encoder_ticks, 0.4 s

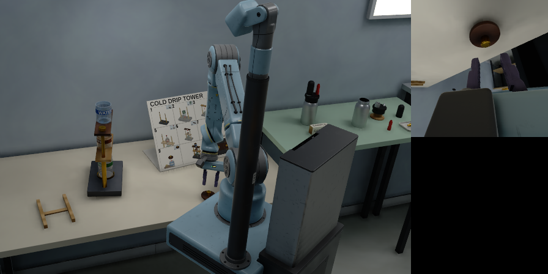R joints 38 54 1 123 11 29 -2, 349 -186 68, -19 32 -93, -87 -50 0, 34. Torso joints 567. Base. Camera -628 1089 1159, 54 -69 -49, -76 -64 6
2478,2660,2055,3443,2170,2379,2021,34,567,0,0,2048

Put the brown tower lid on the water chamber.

2477,2668,2055,3439,2169,2377,2020,34,567,0,0,2048
